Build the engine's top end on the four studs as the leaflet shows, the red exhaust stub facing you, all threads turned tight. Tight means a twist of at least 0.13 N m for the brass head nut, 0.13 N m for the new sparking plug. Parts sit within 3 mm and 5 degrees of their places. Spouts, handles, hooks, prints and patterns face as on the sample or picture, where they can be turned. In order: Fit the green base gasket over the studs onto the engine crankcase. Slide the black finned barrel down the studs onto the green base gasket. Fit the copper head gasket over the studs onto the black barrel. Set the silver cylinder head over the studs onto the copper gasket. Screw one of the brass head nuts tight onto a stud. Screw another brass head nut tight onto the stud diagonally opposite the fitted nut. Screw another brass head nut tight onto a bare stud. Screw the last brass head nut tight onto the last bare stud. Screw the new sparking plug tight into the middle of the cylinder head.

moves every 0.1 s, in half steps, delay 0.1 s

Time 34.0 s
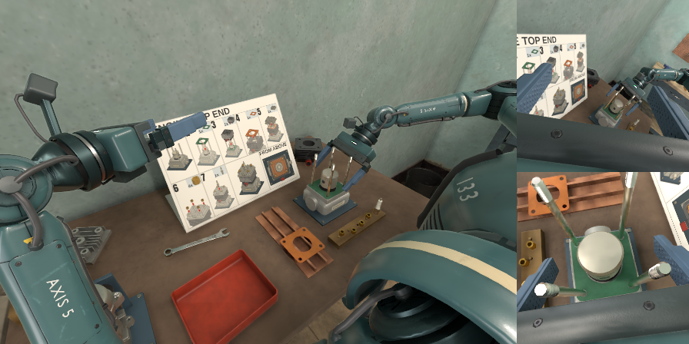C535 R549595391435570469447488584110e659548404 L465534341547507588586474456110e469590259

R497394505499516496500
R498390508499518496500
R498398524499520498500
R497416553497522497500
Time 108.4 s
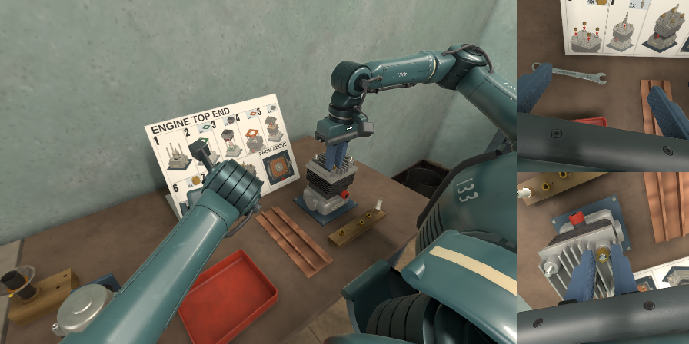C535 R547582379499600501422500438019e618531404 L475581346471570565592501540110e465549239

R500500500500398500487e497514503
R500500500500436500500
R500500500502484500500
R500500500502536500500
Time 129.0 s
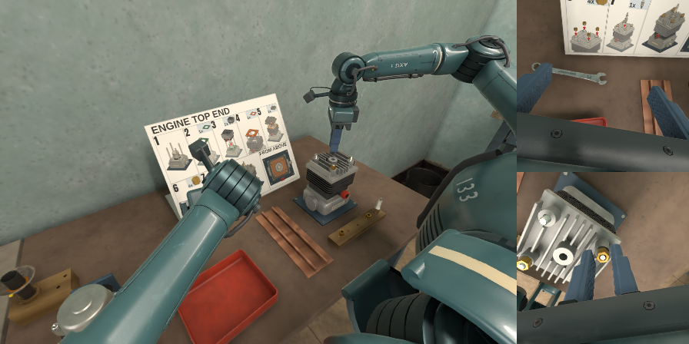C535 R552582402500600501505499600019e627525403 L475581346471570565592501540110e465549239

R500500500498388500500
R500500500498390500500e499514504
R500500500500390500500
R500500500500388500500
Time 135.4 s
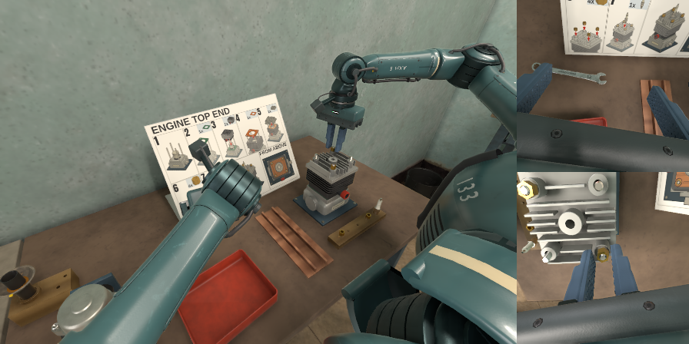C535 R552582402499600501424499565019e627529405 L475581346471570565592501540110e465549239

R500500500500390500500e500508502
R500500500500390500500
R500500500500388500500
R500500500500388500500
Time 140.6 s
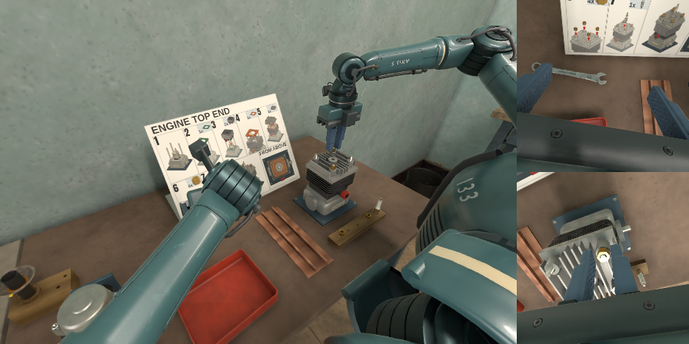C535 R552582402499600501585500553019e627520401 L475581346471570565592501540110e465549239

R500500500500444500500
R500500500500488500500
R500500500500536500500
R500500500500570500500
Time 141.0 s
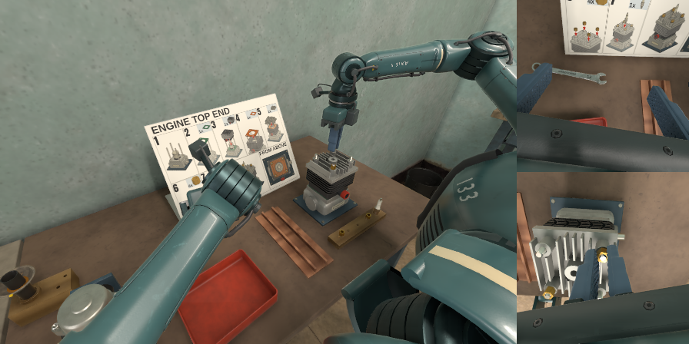C535 R552582402499600501571500571011e627523402 L475581346471570565592501540110e465549239

R500500500500586500500e499480489
R500500500500588500500
R500500500500590500500
R500500500500584500500
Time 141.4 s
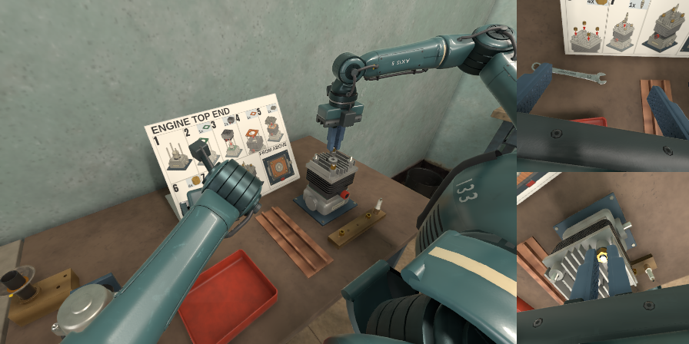C535 R552582402499600501599501517011e627519400 L475581346471570565592501540110e465550239

R500500500500556500500
hold
hold
hold
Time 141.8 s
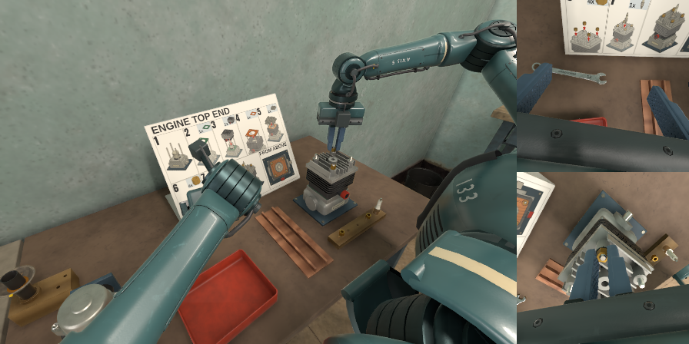C535 R552582402499600501600501493012e627518399 L475581346471570565592501540110e465550239

R500500500500502500511
hold
hold
hold
R500496500
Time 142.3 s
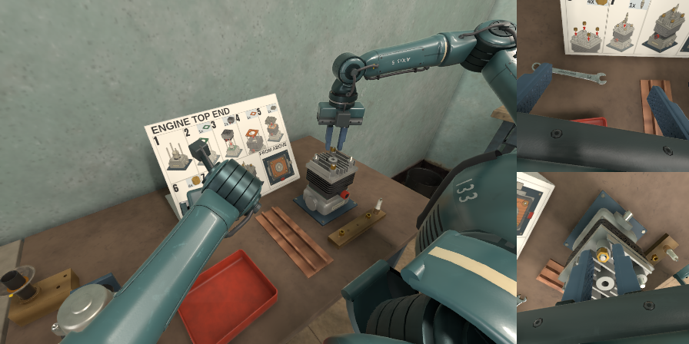C535 R552582402499600501600501492023e627518399 L475581346471570565592501540110e465550239

R500486500
R499468498500496500500
R499448496500488500500
R499446481500470500500
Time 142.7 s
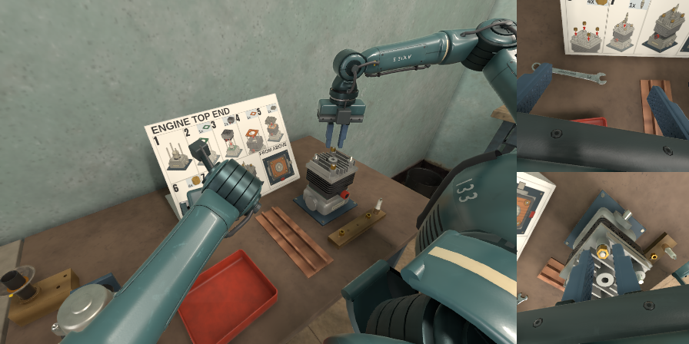C535 R552578402499600501600501494023e627516398 L475581346471570565592501540110e465550239

R500462459500444500500e502484492
R500484444500428500500
R499500440500422500500
R500512444498420500500
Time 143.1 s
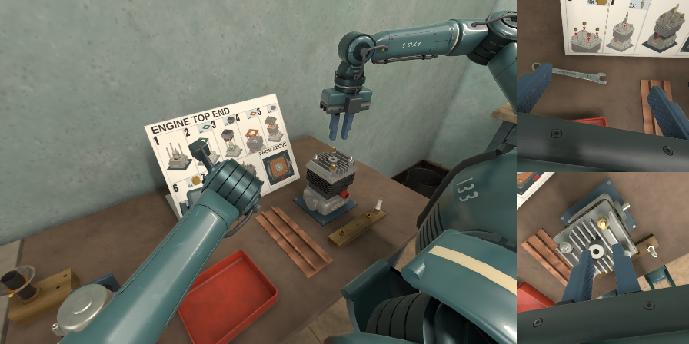C535 R552571393499600501594500535023e627514398 L475581346471570565592501540110e465549239

R501514447498420500500
R501514449500422500500
R500512451500422500500e489508503
R500514452500420500500e487508503
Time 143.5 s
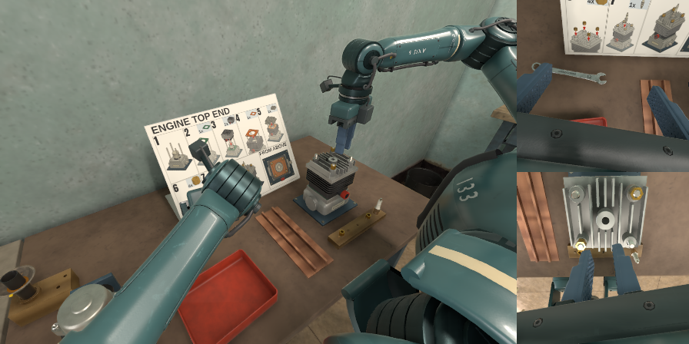C535 R552574382499600501559499580023e625517399 L475581346471570565592501540110e465549239

R500514452498420500500
R499516454498422500500
R499518456500422500500
R501522457500420500500
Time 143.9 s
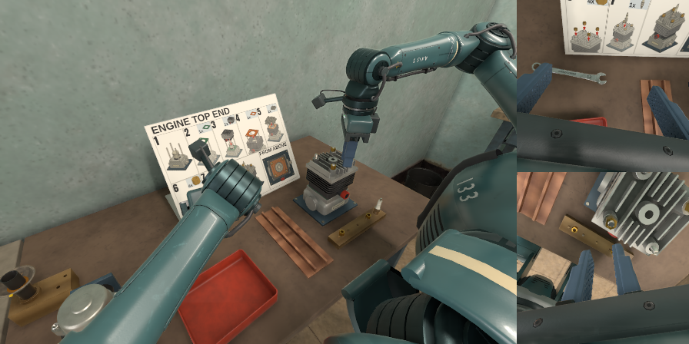C535 R552577372500600501506499600023e621520400 L475581346471570565592501540110e465549239

R500526459500420500500
R500530461498422500500e478520505
R499534465498422500500e478520505
R502540468500422500500
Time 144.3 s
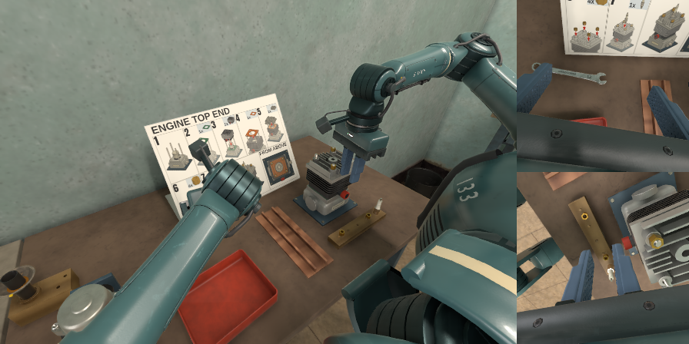C535 R552583363500600501450499587023e616525401 L475581346471570565592501540110e465549239

R501546471500420502500
R500552475500420500500
R499558481500422500500
R500560485500430500500
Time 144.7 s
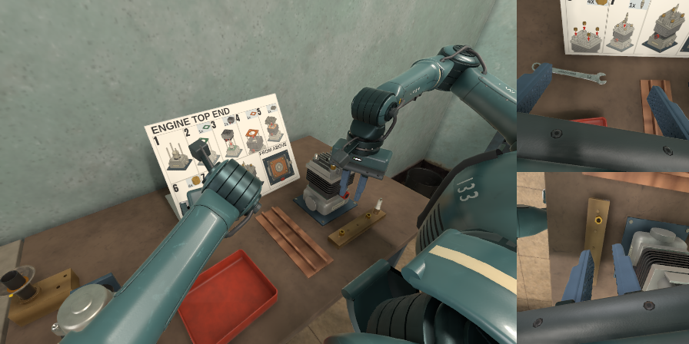C535 R552591358500600501414499551023e612531402 L475581346471570565592501540110e465549239

R502558492500440500500e488534505
R501548496500458500500e493524504
R500536498500480500500
R500522500
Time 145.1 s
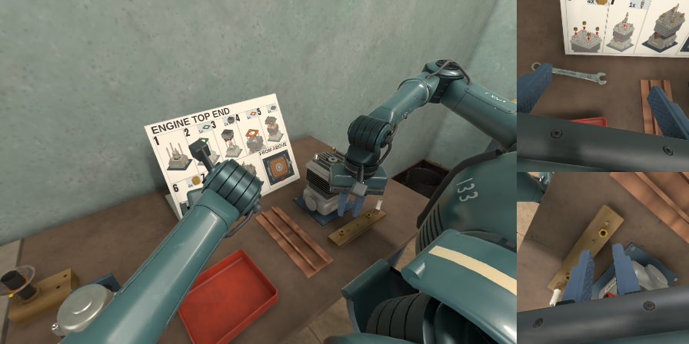C535 R552604356500600502400499509023e609539403 L475581346471570565592501540110e465549239

R500510500
hold
hold
R500508500
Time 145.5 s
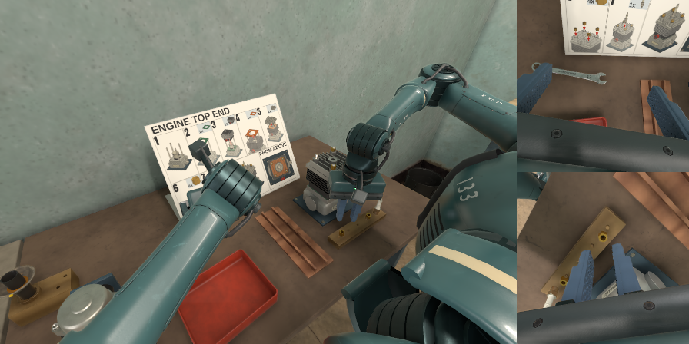C535 R552606356499600502400499508023e609540404 L475581346471570565592501540110e465549239

R500518500
R500534500498500500500
R500544500
R500546500
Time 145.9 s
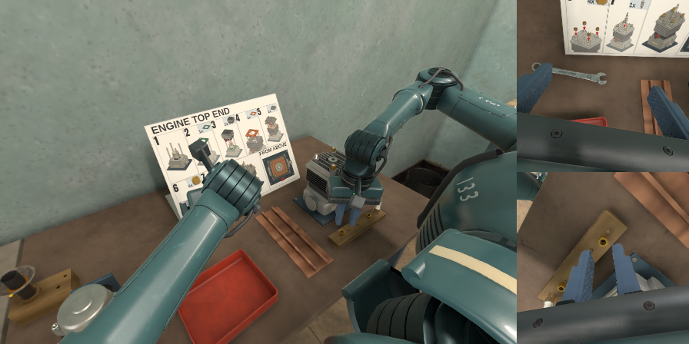C535 R552611356500600501400500508023e608542404 L475581346471570565592501540110e465549239

R500542500500500502500
R500532502
R501522502
R500510500
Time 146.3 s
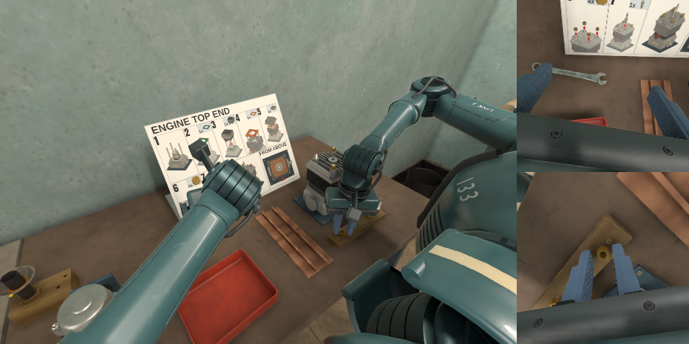C535 R552619356499600500400499508023e608548404 L475581346471570565592501540110e465549239

hold
hold
R500500500500500500486
hold
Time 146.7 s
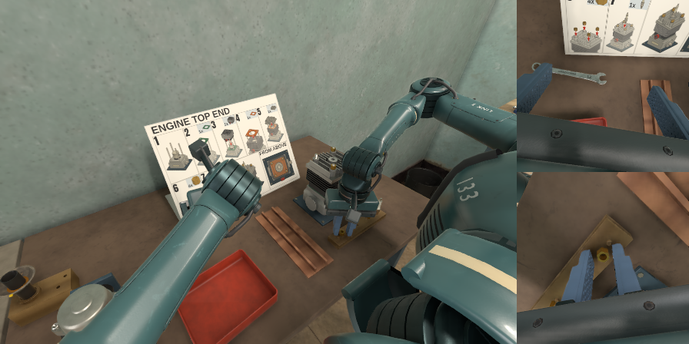C535 R552620356499600500400499508018e608548404 L475581346471570565592501540110e465549239

hold
R500500500500500500496
hold
R500500500500500500496
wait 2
R500492500
R500478500500498500500
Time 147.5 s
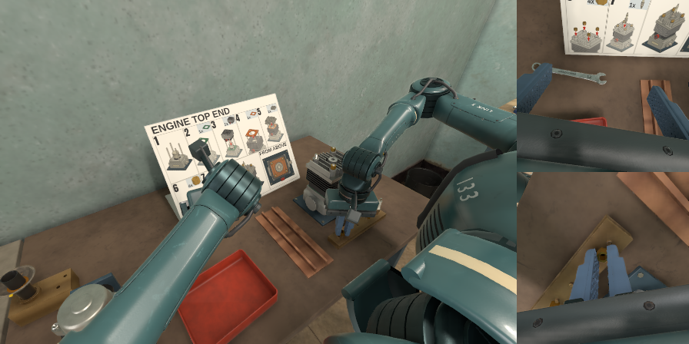C535 R552619356499600500400499508011e608548404 L475581346471570565592501540110e465549239

R500456502500488500500
R501438504500474500500
R503420513500456500500
R507408522500440498500
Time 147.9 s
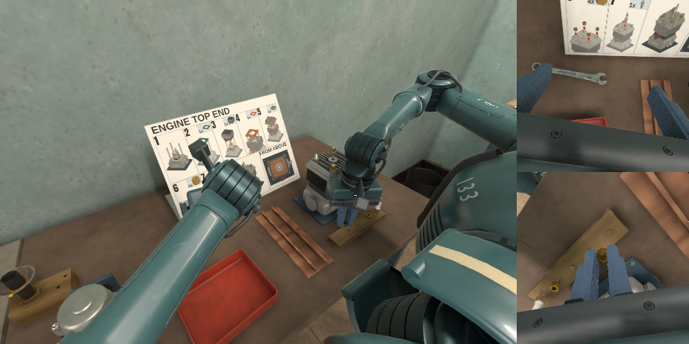C535 R553607357499600501401499490011e610541404 L475581346471570565592501540110e465549239

R509408531500432498500e535458501
R509418537500430500500e539466502
R511426546500428500500
R515432555500426500500
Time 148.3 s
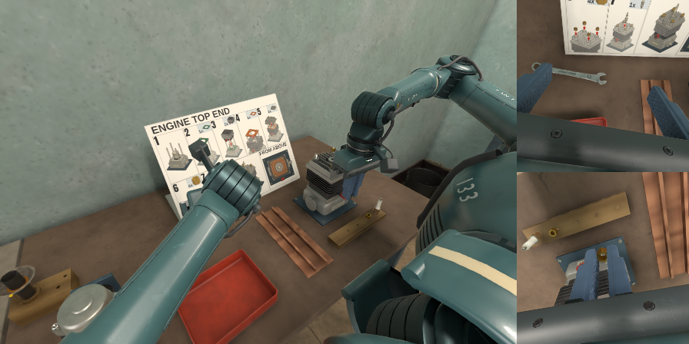C535 R554591364499600501414499449011e616535405 L475581346471570565592501540110e465549239

R515438562500426500500
R517442564500428500500
R517440569502430500500
R519444571502432500500
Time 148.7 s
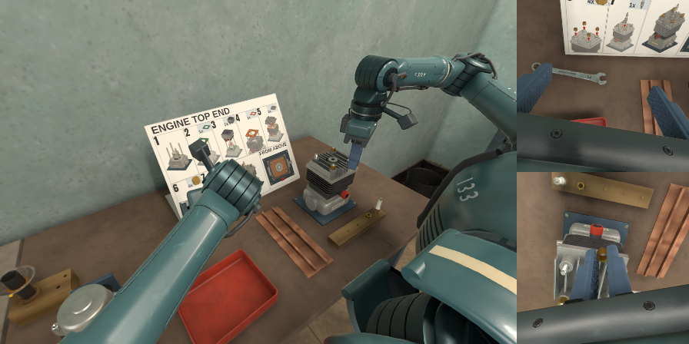C535 R558578377499600500451500413011e625534406 L475581346471570565592501540110e465549239

R517472562500444500500e529502501
R512502549500460500500
R506520526502478500500
R502522509502490500500
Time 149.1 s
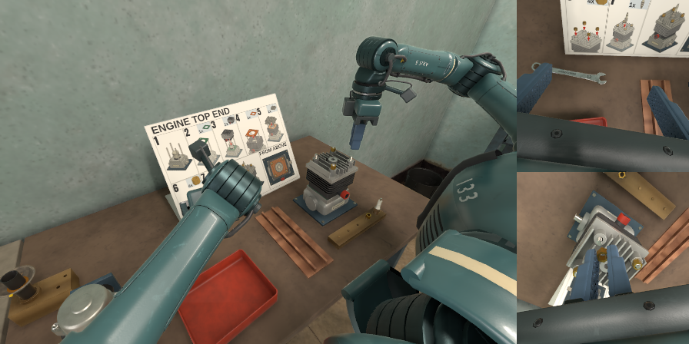C535 R561574389499600501486501401011e632536407 L475581346471570565592501540110e465550239

R500514500
hold
hold
R500510500
R500518498500500498500
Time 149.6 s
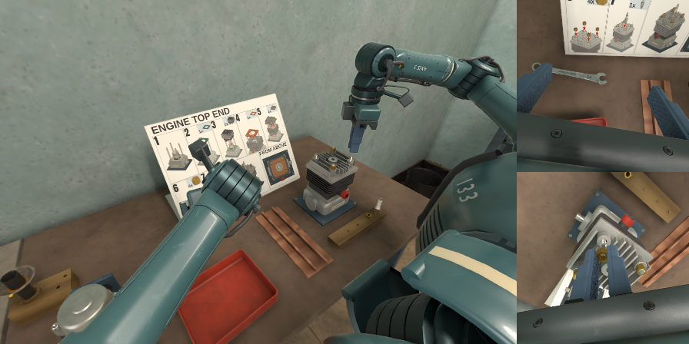C535 R561575389499600501487501401011e632537407 L475581346471570565592501540110e465550239

R500520498
R500516500
R500512500
R500510500
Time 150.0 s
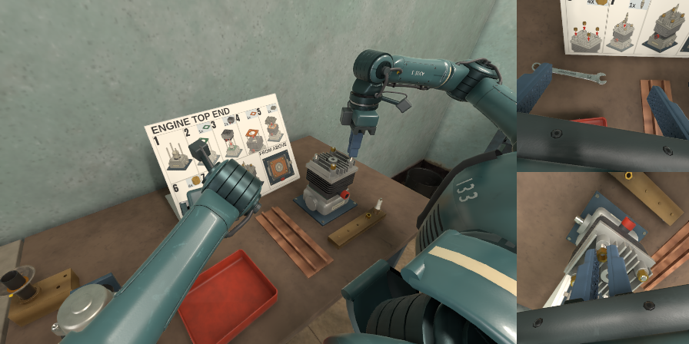C535 R561579389500600501487501401011e632539407 L475581346471570565592501540110e465550239

hold
hold
R500500500
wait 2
R500504500
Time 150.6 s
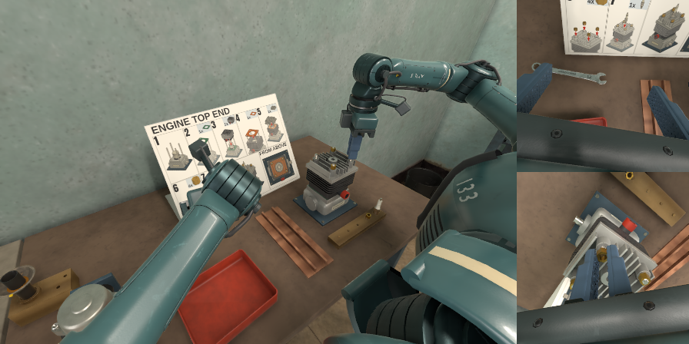C535 R561580389500600501487501401011e632539407 L475581346471570565592501540110e465550239

R500506500500508500500
R500506500500544500500
R500502500500584500500
R500500500500606500500e503484497
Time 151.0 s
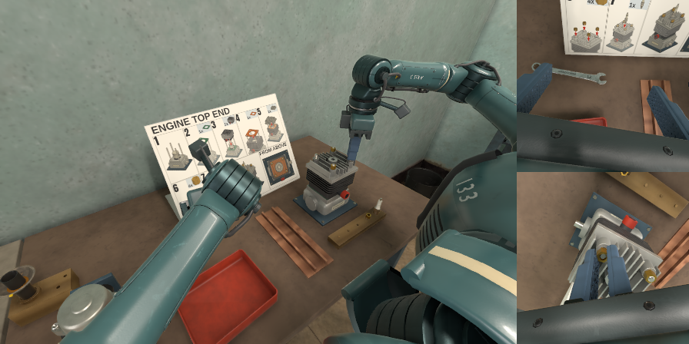C535 R561581389500600501467501406011e632540407 L475581346471570565592501540110e465550239

R500500500500610500500
R500500500500610500500
R500500500500610500500e499484496
R500500500500612500500
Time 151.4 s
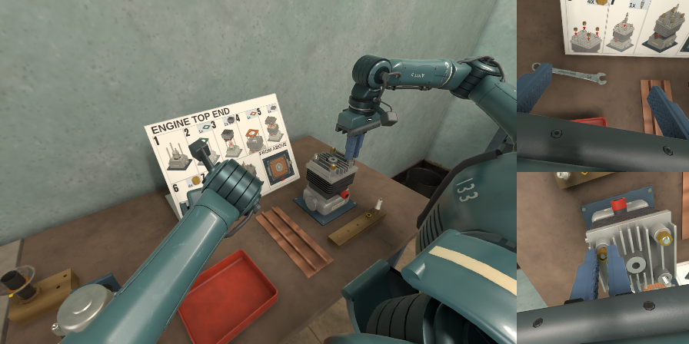C535 R561581389500600501406500466011e633536407 L475581346471570565592501540110e465549239

R500500500500612498500
R500500500500610498500e503480495
R500500500500610498500
R500500500502610499500
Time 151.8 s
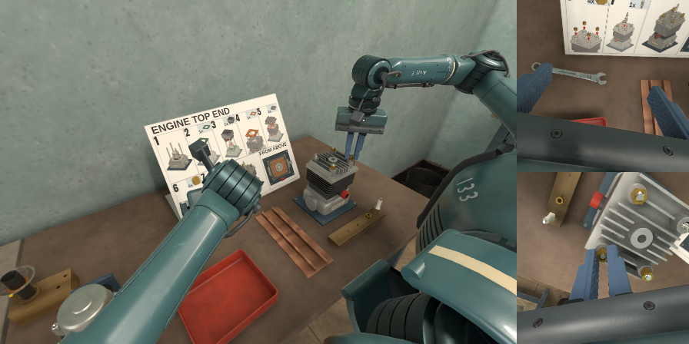C535 R561581389500600501410500544011e634532406 L475581346471570565592501540110e465549239

R500500500502610499500
R500500500500610500500
R500500500500612500500e504480493
R500500500502612500500
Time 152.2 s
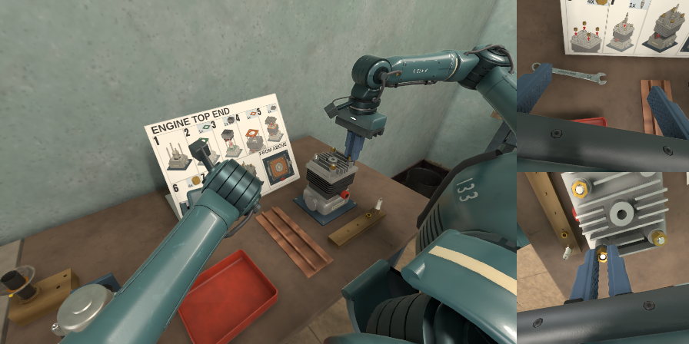C535 R561582389500600500470500595011e634529405 L475581346471570565592501540110e465550239

R500500500502610500500
R500500500500610500500
R500500500500610498500e500476492
R500500500500610498500
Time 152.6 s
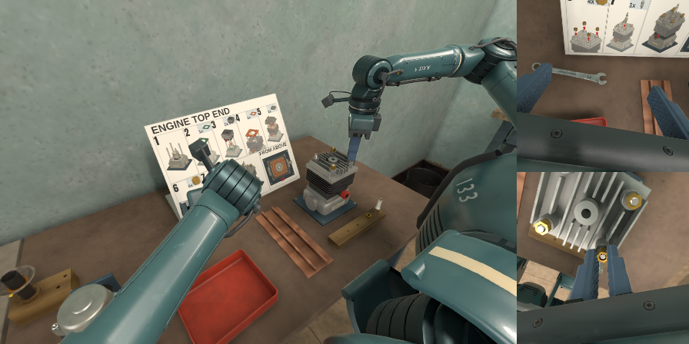C535 R561582389500600501547500588011e635525403 L475581346471570565592501540110e465549239

R500500500500612500500
R500500500500612500500
R500500500500610498500e499474487
R500500500500610498500
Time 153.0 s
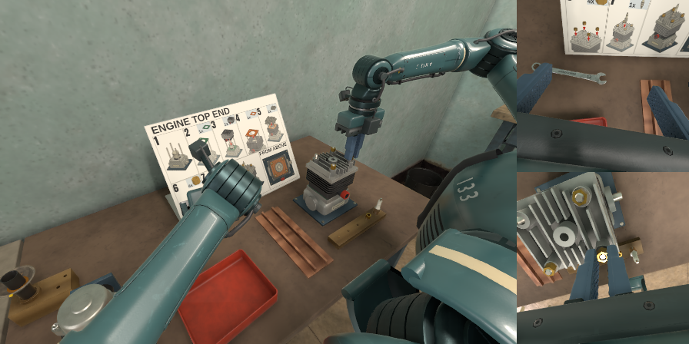C535 R561582389499600500593500537011e635522402 L475581346471570565592501540110e465549239

R500500500500610498500
R500500500500610498500
R500500500500610498500
R500500500502612499500e496470483
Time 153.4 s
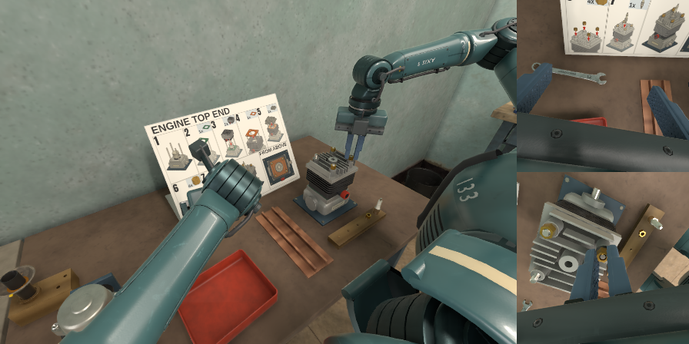C535 R561582389499600501587501451011e635516399 L475581346471570565592501540110e465549239

R500500500502604499500
R500500500500566498500
R500500500500526500500
hold
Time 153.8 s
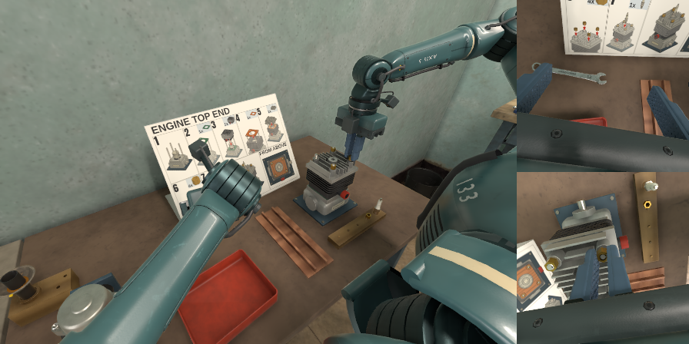C535 R561582389500600501553501415011e634512396 L475581346471570565592501540110e465549239

hold
R500500500500498500510
R500500500500488500508
R500500500500452502500
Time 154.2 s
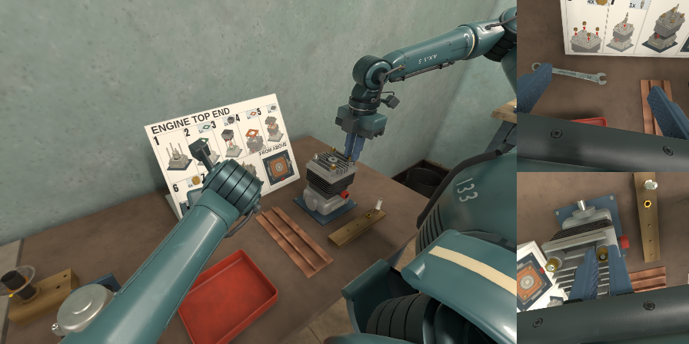C535 R561582389500600501555501417019e634512396 L475581346471570565592501540110e465549239

R500500500500414502500
R500500500500394500500e501522513
R500502500500390500500
R500500500500388500500
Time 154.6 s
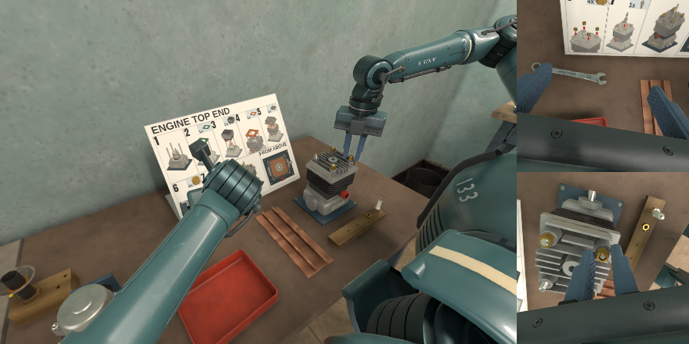C535 R561582389499600501592501461019e635516399 L475581346471570565592501540110e465550239

R500500500500388500500
R500500500500388500500e499520510
R500500500500388500500
R500500500500388500500
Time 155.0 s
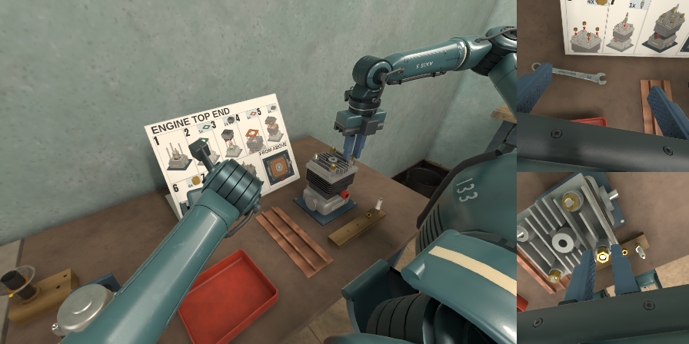C535 R561582389499600501587500549019e635522402 L475581346471570565592501540110e465550239

R500502500500390500500
R500500500498390500500e498518508
R500500500498388500500
R500500500500388502500
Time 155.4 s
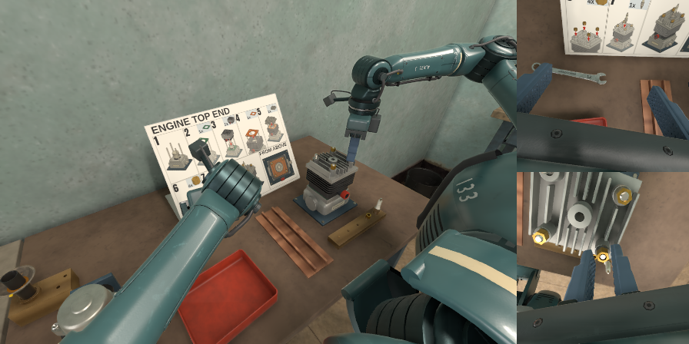C535 R561582389500600501535499594019e634525403 L475581346471570565592501540110e465550239

R500500500500390502500e500516506
R500500500500390500500
R500500500500388500500
R500502500500388500500
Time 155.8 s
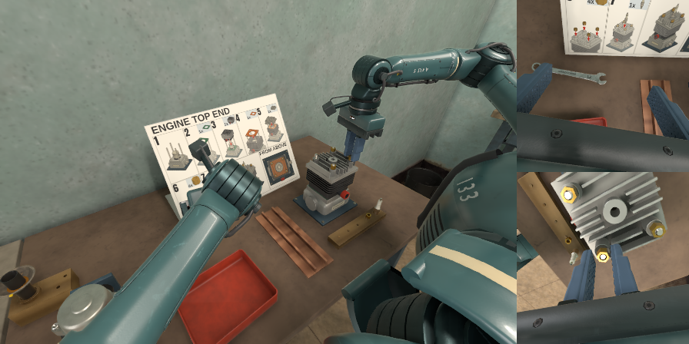C535 R561582389500600501447499585019e634530405 L475581346471570565592501540110e465549239

R500500500500388500500e497512503
R500500500500388500500
R500500500498388500500
R500500500498390500500
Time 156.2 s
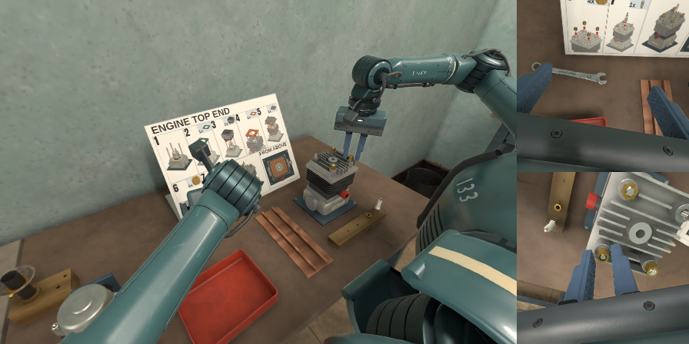C535 R561582389500600501402500521019e633534406 L475581346471570565592501540110e465550239

R500500500500390500500e499512504
R500500500500388502500
R500500500500388500500
R500502500500388500500
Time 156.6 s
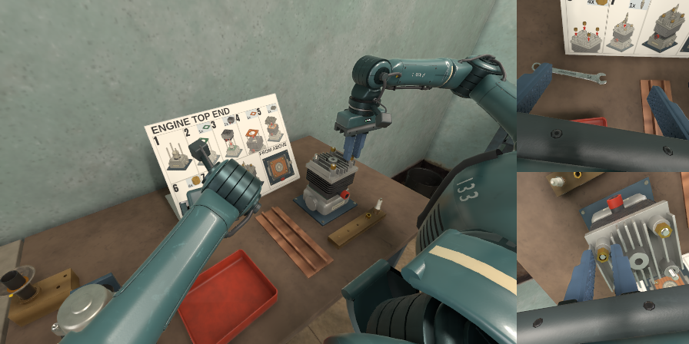C535 R561582389500600501417500444019e633537407 L475581346471570565592501540110e465549239

R498500500500396500489e500508502
R500500500500436500500
R500498500500486500500
R500500500500542500500
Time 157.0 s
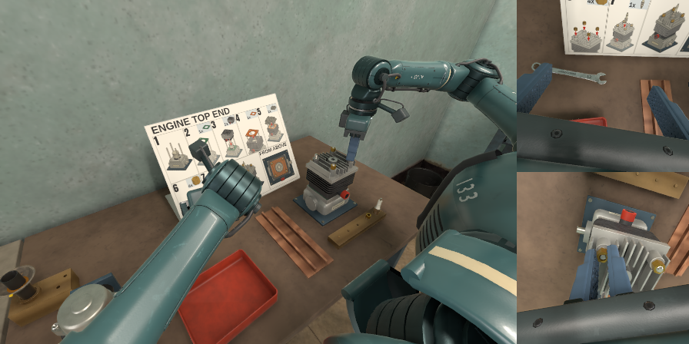C535 R561582389500600501452501412012e633538407 L475581346471570565592501540110e465550239

R500500500500586500500
R500500500500608500496
R500500500500612500500e501484496
R500500500500612500500
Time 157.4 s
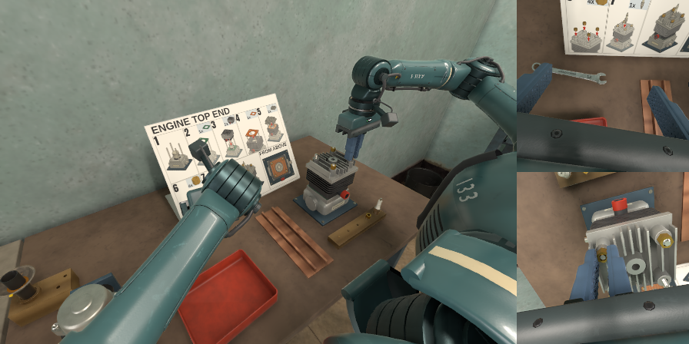C535 R561582389500600501407500464011e633536407 L475581346471570565592501540110e465549239

R500500500500612498500
R500500500500610498500e503480495
R500500500500610500500
R500500500500612500500
